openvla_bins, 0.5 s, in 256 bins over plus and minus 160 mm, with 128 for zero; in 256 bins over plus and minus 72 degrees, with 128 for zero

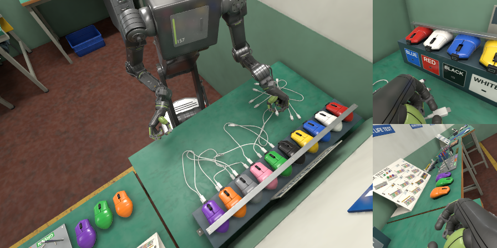R -100 64 828, 50 86 -10, -86 48 -20, 10, tips 17 29 107, 18 65 108, 6 43 74, -10 40 66, -22 39 59. L 449 -58 902, 4 87 49, -100 1 6, 3, tips 18 -33 108, 18 -56 110, 6 -45 63, -10 -43 56, -22 -42 51. Base. Camera 855, -5 -48 -87

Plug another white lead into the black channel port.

128 128 128 128 128 128 27 128 128 128 128 128 128 128 128 128 128 128 128 128 128 128 162 145 132 125 101 79 1 128 129 128 128 128 128 128 128 128 128 128 128 128 128 128 128 128 128
